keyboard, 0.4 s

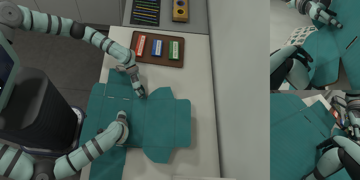R -40 931 262, 0 100 0, 20 0 98, 62, tips 13 -12 103, 13 89 104, 5 37 62. L 61 899 400, 45 86 -25, -13 34 93, 32, tips 12 -8 91, 13 -70 91, 5 -37 62. Base. Camera 941, 3 91 42, 100 -3 0

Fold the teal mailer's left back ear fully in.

R> x3 thumb 0 1 0 L> a14 r19 s44 k2 q12 j2 x1
